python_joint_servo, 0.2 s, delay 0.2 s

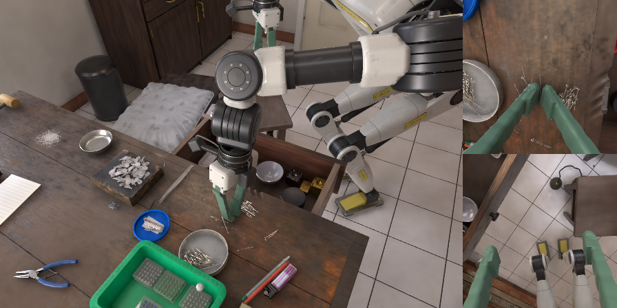R joints 169 -4 -93 93 -83 35 -172, 509 51 266, 0 0 -100, 0 -100 0, 124. L joints 164 41 -128 79 -74 18 68, 727 467 152, 12 8 -99, -82 -55 -14, 4. Torso joints 147. Camera 798 868 762, -14 -68 -72, -97 25 -5
right.servo_j([2.951, -0.069, -1.618, 1.619, -1.440, 0.614, -2.998])
right.gripper.move(0.124)
left.servo_j([2.863, 0.711, -2.237, 1.376, -1.298, 0.314, 1.195])
left.gripper.move(0.004)
torso.move(0.147)

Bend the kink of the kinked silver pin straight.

right.servo_j([2.951, -0.071, -1.619, 1.615, -1.440, 0.615, -3.000])
left.servo_j([2.855, 0.714, -2.236, 1.377, -1.292, 0.309, 1.196])
left.gripper.move(0.007)
